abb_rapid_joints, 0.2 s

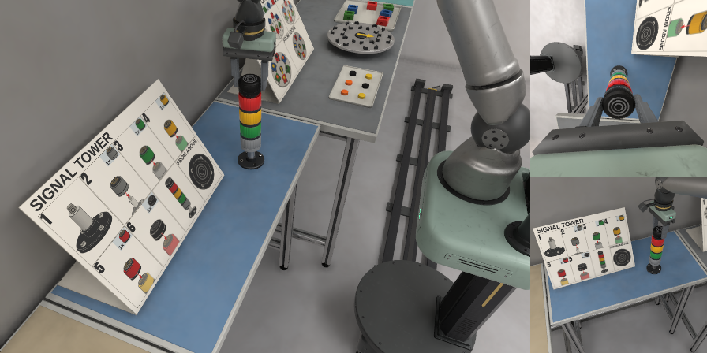R joints 16 31 32 82 -17 73 -82, 600 56 249, 0 0 -100, 99 17 0, 55. Torso joints 489. Camera 282 805 736, 25 -67 -70, -93 -36 1
MoveAbsJ [16.0,30.9,32.4,81.5,-16.8,72.5,-82.0], vmax, fine, tool0;
g_MoveTo 54.7;
Set_torso [489.1];

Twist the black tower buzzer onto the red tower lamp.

MoveAbsJ [15.9,31.1,32.2,82.1,-16.8,71.7,-81.4], vmax, fine, tool0;
g_MoveTo 49.3;
